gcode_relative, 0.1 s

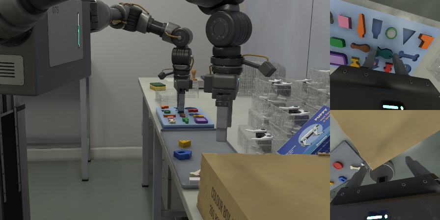R 582 -206 204, 0 0 -100, 0 -100 0, 110. L 328 663 52, 0 0 -100, -33 94 0, 46. Camera 656 -1138 452, -21 95 -22, 98 22 2

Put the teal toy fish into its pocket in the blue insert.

T2 G91 G1 X-0.1 Y0.1 Z-1.5 A0.0 B0.0 C-0.5 S36.0
